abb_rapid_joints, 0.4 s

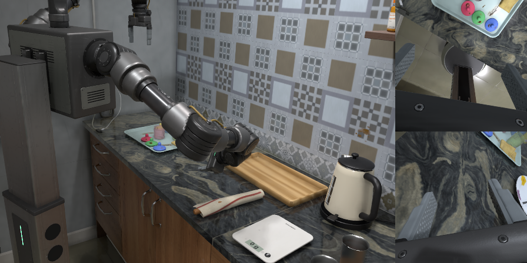R joints -21 65 6 98 -56 34 147, 355 -412 145, 30 83 -47, 70 15 70, 66. L joints 133 4 -135 63 -78 55 137, 606 182 520, 0 0 -100, 0 -100 0, 110. Torso joints 907. Camera -699 -1142 724, 76 55 -34, 60 -80 4
T_ROB_R: MoveAbsJ [-21.3,65.2,5.7,97.6,-56.5,33.9,147.1], vmax, fine, tool0;
T_ROB_R: g_MoveTo 65.7;
T_ROB_L: MoveAbsJ [133.1,4.2,-134.9,63.2,-77.6,55.5,137.4], vmax, fine, tool0;
T_ROB_L: g_MoveTo 110.0;
Set_torso [906.8];

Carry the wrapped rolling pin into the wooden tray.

T_ROB_R: MoveAbsJ [-15.9,79.5,-3.4,98.2,-59.4,19.8,132.8], vmax, fine, tool0;
T_ROB_L: MoveAbsJ [133.0,4.1,-135.0,63.1,-77.5,55.7,137.2], vmax, fine, tool0;
